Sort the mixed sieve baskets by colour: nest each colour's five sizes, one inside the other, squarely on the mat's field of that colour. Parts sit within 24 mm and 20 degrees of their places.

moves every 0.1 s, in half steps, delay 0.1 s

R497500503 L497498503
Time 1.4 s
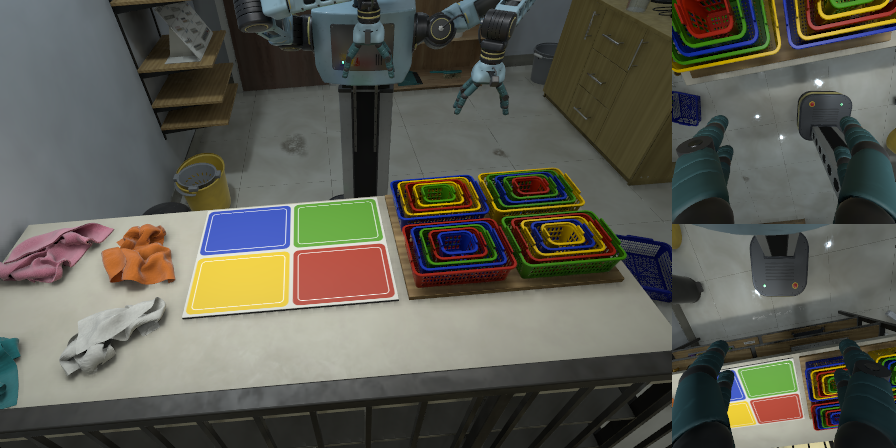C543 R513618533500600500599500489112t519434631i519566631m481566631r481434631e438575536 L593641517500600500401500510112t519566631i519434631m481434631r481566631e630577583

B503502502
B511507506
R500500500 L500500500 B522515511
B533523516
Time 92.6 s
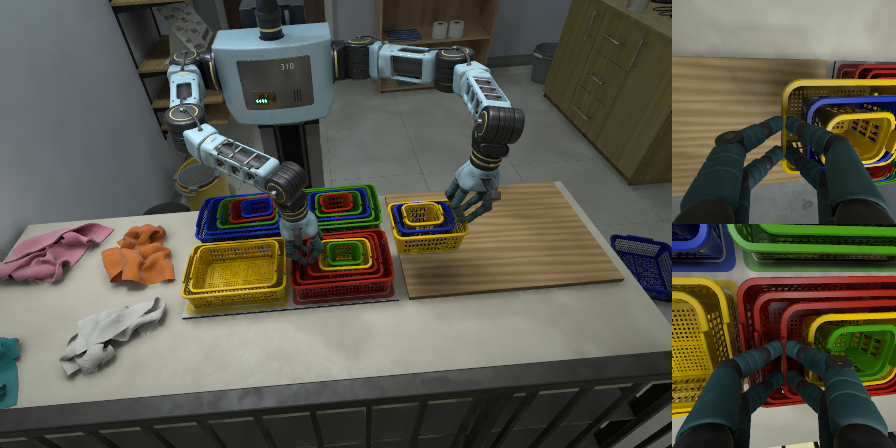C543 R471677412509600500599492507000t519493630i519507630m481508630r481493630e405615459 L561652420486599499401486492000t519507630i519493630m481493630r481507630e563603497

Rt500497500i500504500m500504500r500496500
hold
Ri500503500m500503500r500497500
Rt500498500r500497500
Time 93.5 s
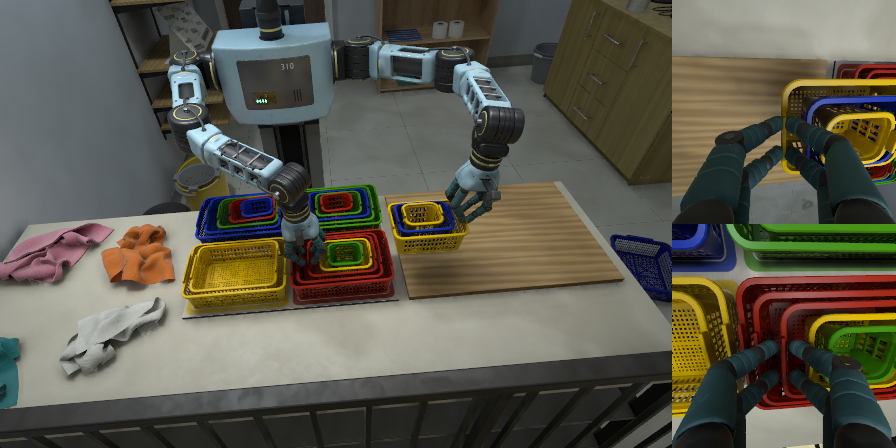C543 R471677412507600500600493507011t519486630i519514631m481514631r481487631e406615459 L561652420486599499401486492000t519507630i519493630m481493630r481507630e563603497

R489482502498500530500
R486484502498500532500
R484486504498500527500
R484488504
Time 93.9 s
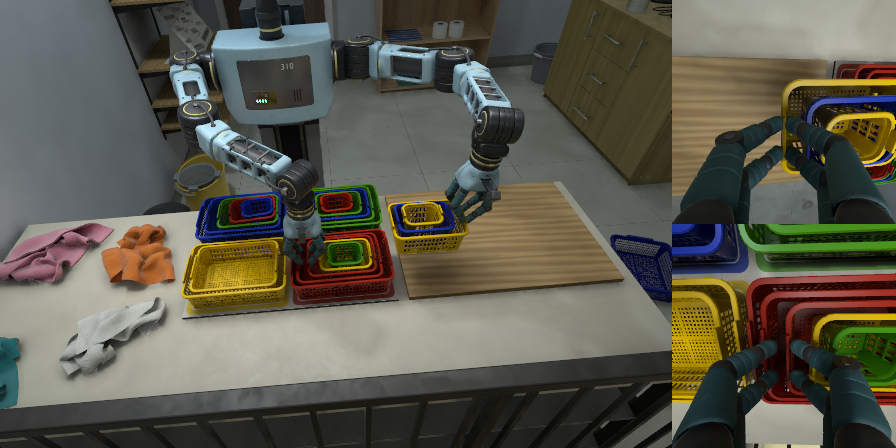C543 R470676412495600499600505507012t519486631i519514631m481514631r481486631e413613461 L561652420486599499401486492000t519507630i519493630m481493630r481507630e563603497

R486472502500500500500e489480497
R487454507500500489500t500501500i500499499
R491452531502500484500t500504499i500492497m500494498r500506498
R494462563500500486500t500510496i500484493m500485494r500514494
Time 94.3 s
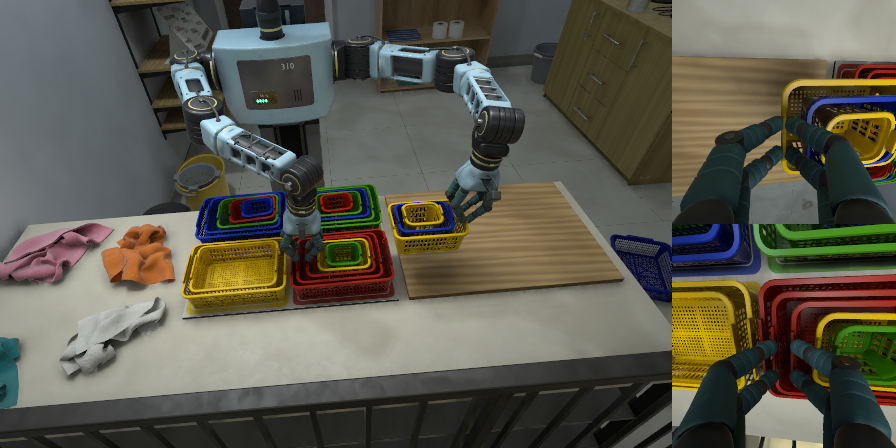C543 R468671412492600498599509507011t519486631i519514631m481514631r481486631e410609460 L561652419486599499401486492000t519507630i519493630m481493630r481507630e563603497

R497478602502500487500t500502499i500496499m500497499r500503499
R497488629502500487500t500505498i500492497m500491497r500509497e416488483
R497494646503500489500t500497502i500504502m500503502r500497502e420490490
R495498653503500489500t500502500i500496499m500496499r500504499e434494494
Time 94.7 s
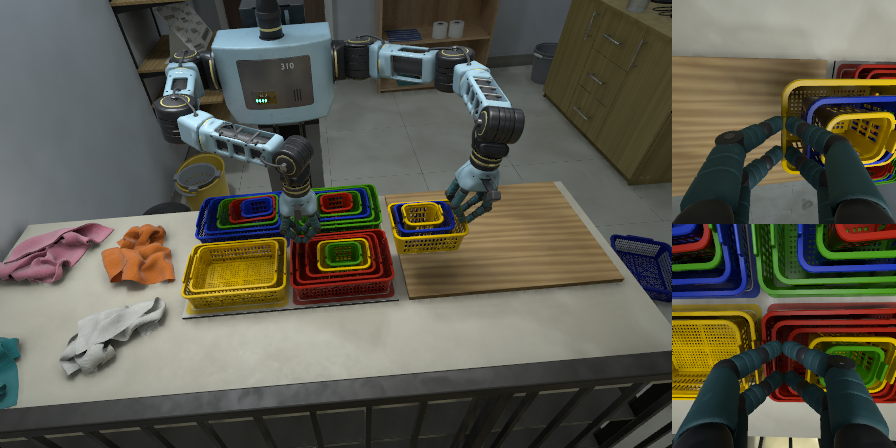C543 R468668424498600498600503507000t519491629i519506628m481507628r481493628e400607457 L561652420486599499401486492000t519507630i519493630m481493630r481507630e563603497

R495502655505500490500t500496502i500506503m500505502r500495502e448498497
R496508651505500490500t500498501m500504502r500496502e458502499
R496514630505500490500
R497518602
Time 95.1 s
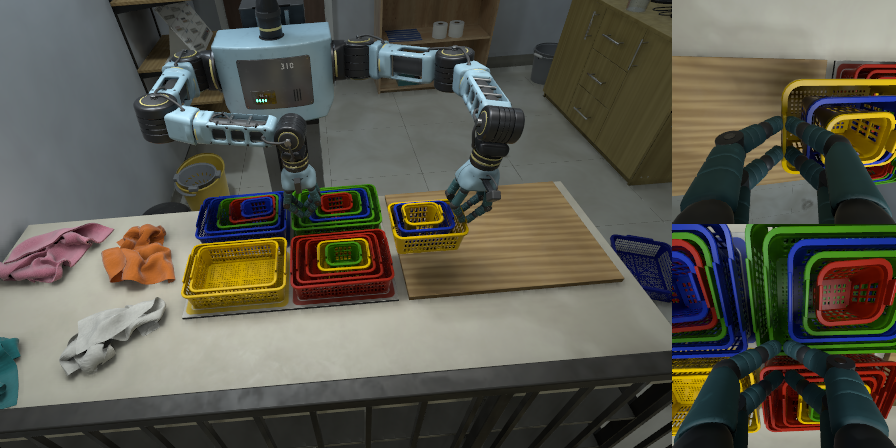C543 R468668446503600499600497507003t519489631i519508630m481509630r481491630e390606457 L561652420486599499401486492000t519507630i519493630m481493630r481507630e563603497

R496514566
R497508535503500497500 Lt500479488i500532478r500468476
hold
hold
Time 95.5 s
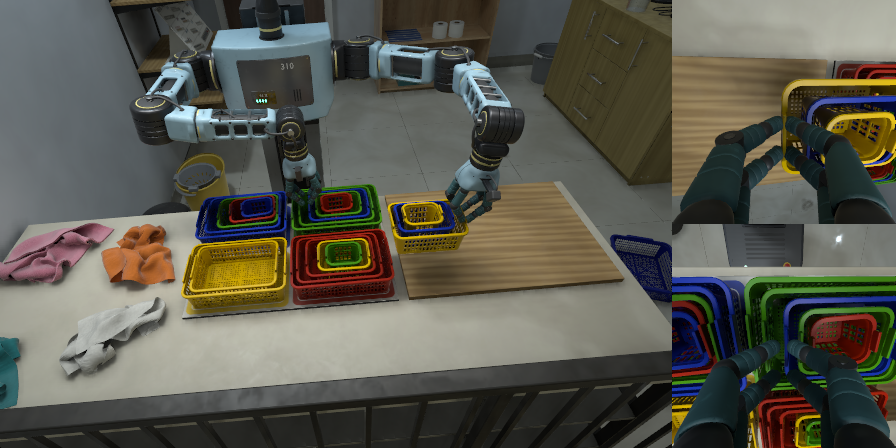C543 R468670459506600500600494507006t519489631i519511631m481511631r481489631e388607457 L561652420486599499401486492000t519507630i519493630m481493630r481507630e563603497

hold
hold
hold
R500514503
R501526504500498500500
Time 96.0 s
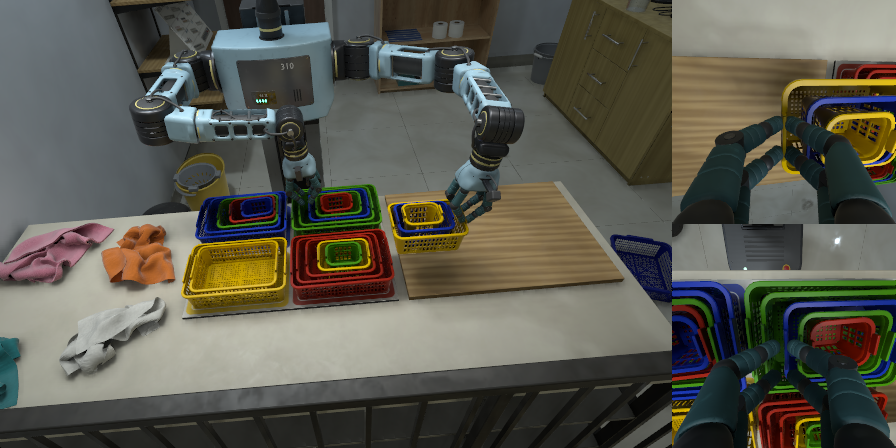C543 R468671459507600500600493507006t519489631i519511631m481511631r481489631e388608457 L561652420486599499401486492000t519507630i519493630m481493630r481507630e563603497

R507528504
R513520505
R508516503
R500516503
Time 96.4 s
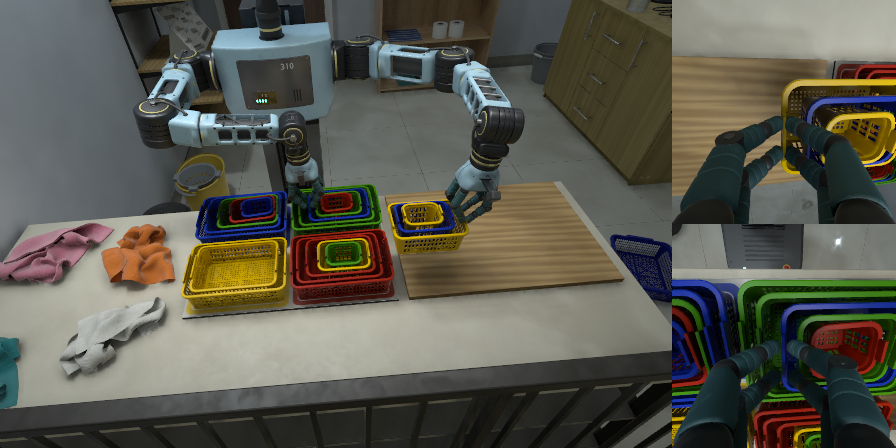C543 R469674460507600501599493508006t519489631i519511631m481511631r481489631e389610457 L561652420486599499401486492000t519507630i519493630m481493630r481507630e563603497

R496518501
R496518501
hold
L493498504
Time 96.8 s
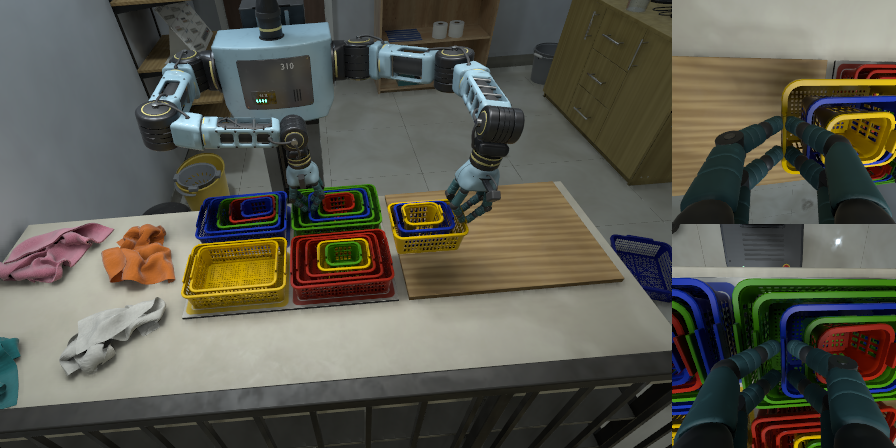C543 R469677460507600501599493508006t519489631i519511631m481511631r481489631e390611457 L561652420486599499401486492000t519507630i519493630m481493630r481507630e563603497

L469498502
Rt500504500i500495500m500495500r500505500 L438496498
L400496495
Rt500505500i500495500m500495500 L373496493500500500500
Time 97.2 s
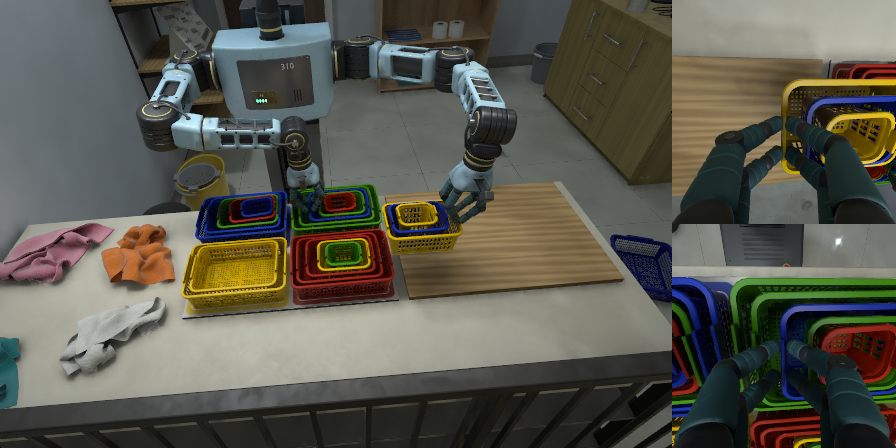C543 R469678460507600501599493508003t519490631i519509631m481509631r481490631e390611457 L556652419486599499401486492000t519507630i519493630m481493630r481507630e563603497

R496492501500500494500t500503498i500494497m500494497r500506497 L357498491e477488470
R496484501500500489500t500512494i500481490m500481490r500519490 L352498491500500500500e471492464
R496470501502500484500t500519488i500470479m500470479r500530480 L349498491e466492461
R494456503502500482500t500522487i500467477m500467477r500532477 L347496492e458490452
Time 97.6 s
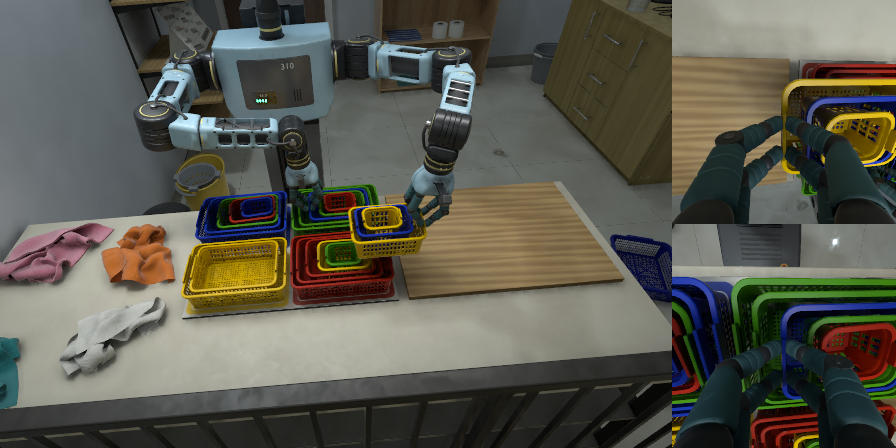C543 R469676460510600501599490508000t519492630i519507631m481508631r481493631e388611457 L535652417487599499401487492000t519507630i519493630m481493630r481507630e560602493

R494440503502500482500t500520488r500531478 L347498492e452490452
R497424503501500483500i500468477m500467477 L347498492500500500500e442494444
R497410503m500467476r500530479 L347498492e435496443
R494402503 L347498492e430494445
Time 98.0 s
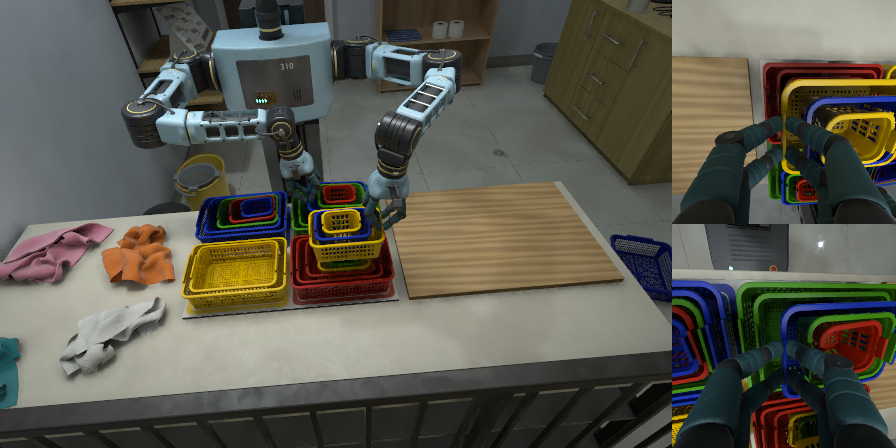C543 R469667460519598502598481508000t519494629i519507631m481507631r481494630e383609457 L512652416488599500401488492000t519507630i519493630m481493630r481507630e554601486

R473412501 L347496492
R448432497 L349498494
R414456496e413484518 L347496492
R387474491e390492529 L347498492r500467475
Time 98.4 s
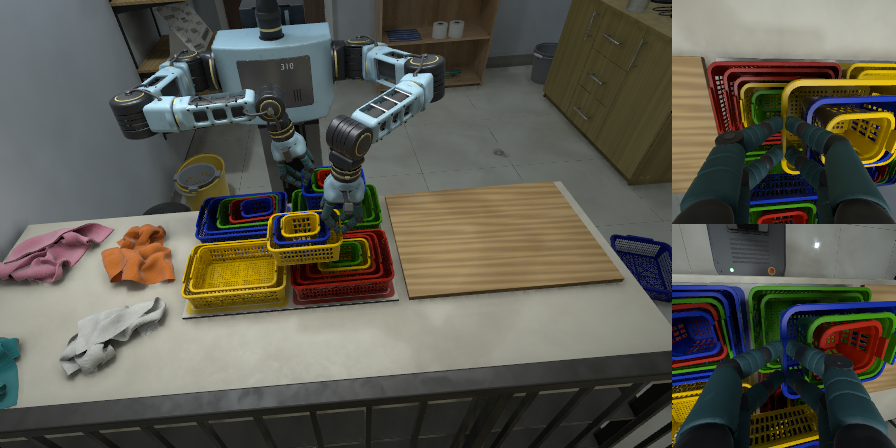C543 R465655459520598501598480508000t519494629i519507631m481507631r481494630e379604458 L489652414488599500401488492000t519507630i519493630m481493630r481507630e542599477

R369488491 L349498491
R363494491 L349500491497500500500
R362498493 L350504492
R362500493 L354508494
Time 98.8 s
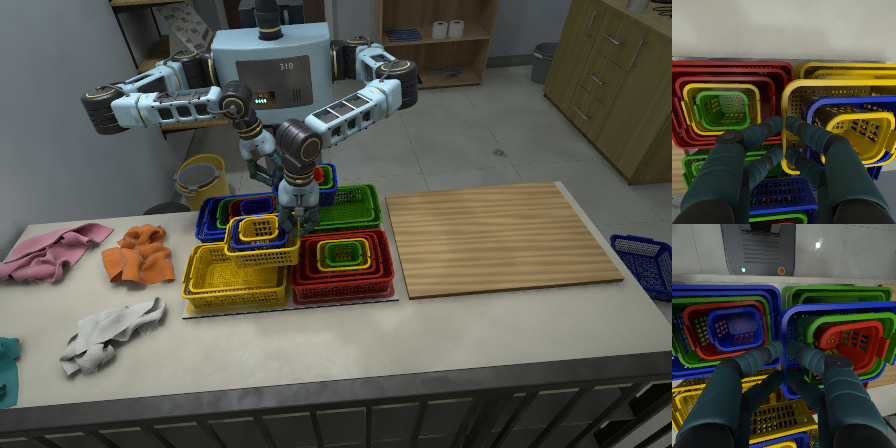C543 R445652458521598501597479508000t519494629i519507631m481507631r481494630e361603463 L466652412488599500401488492000t519507630i519493630m481493630r481507630e526599470

R360500491 L377514495
R360502491e389508595 L407516497
R360502491 L443514498499500501500
R366500491t500518490i500467476r500530480
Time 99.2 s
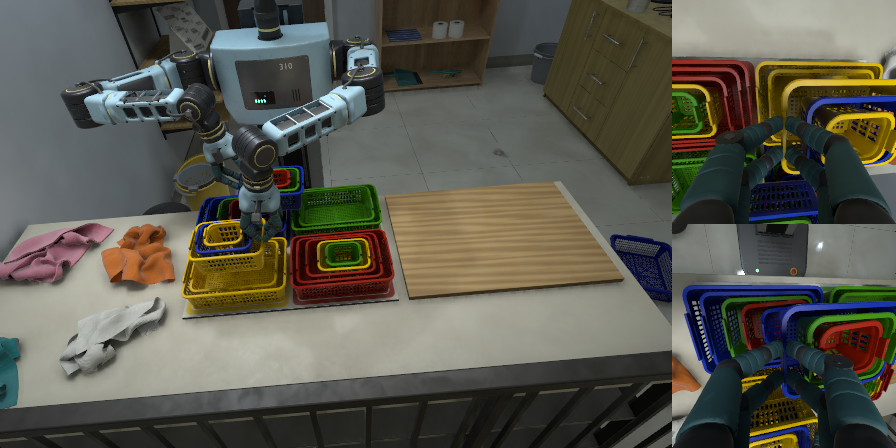C543 R424652456521598501597479508000t519494629i519507631m481507631r481494630e342606475 L447655411489599499401489492000t519507630i519493630m481493630r481507630e508601467

R386500495
R410500497
R443500498
hold
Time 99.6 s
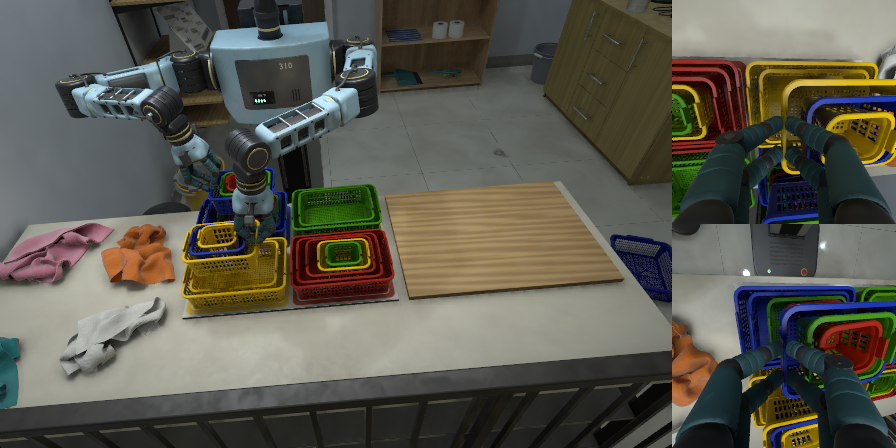C543 R406652455521598502597479508000t519494629i519507631m481507631r481494630e330607490 L445656411489599499401489492000t519507630i519493630m481493630r481507630e504601467

hold
L503498503500500500500
hold
hold
hold
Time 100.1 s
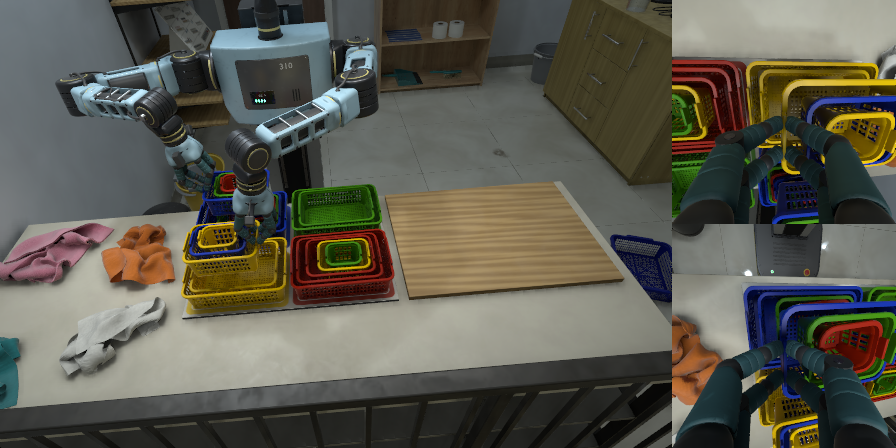C543 R404652454520598502598480508000t519494629i519507631m481507631r481494630e328607493 L445656410489599499401489492000t519507630i519493630m481493630r481507630e504601467

hold
Rm500466475
R506498503 L506498503
hold
R506498503500500497500 L506498503
L506498503
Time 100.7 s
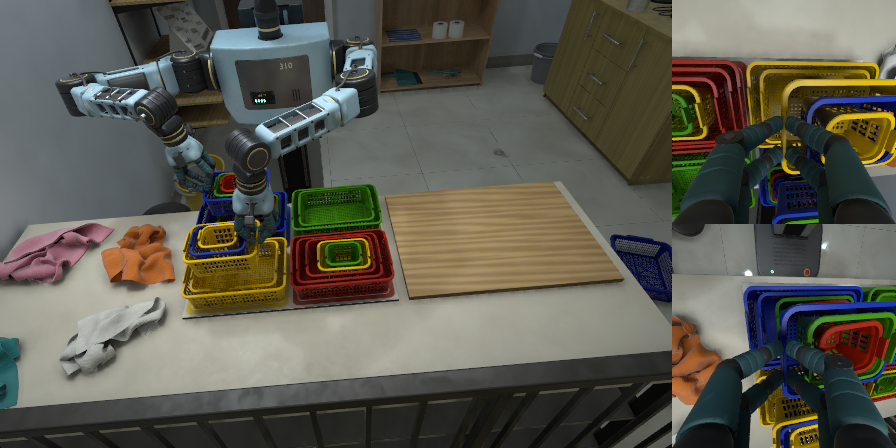C543 R404653454520598502598480508000t519494629i519507631m481507631r481494630e328607493 L445656410489599499401489492000t519507630i519493630m481493630r481507630e504601467

hold
hold
hold
R476498501 L503522503
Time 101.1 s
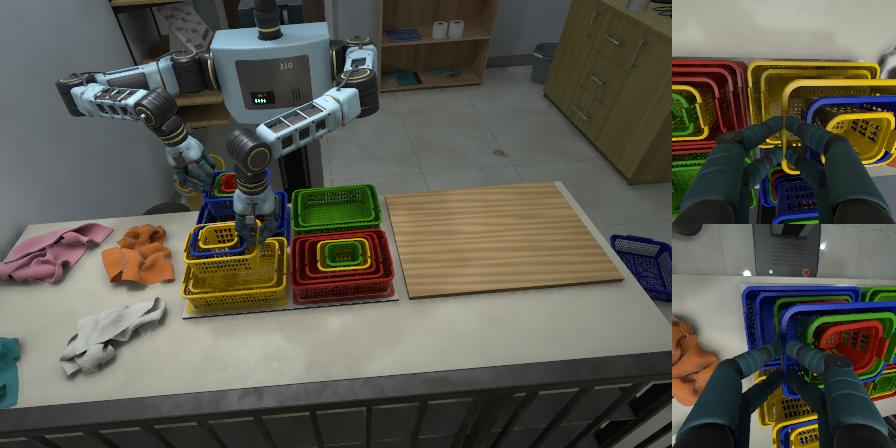C543 R404653454521598502597479508000t519494629i519507631m481507631r481494630e328607493 L445656410489599499401489492000t519507630i519493630m481493630r481507630e504601467

R449498498 L504548504500500503500
R414498496 L504574504
R390498494499500499500 L501586504499500501500
R376498493500502497500 L501584504499500499500
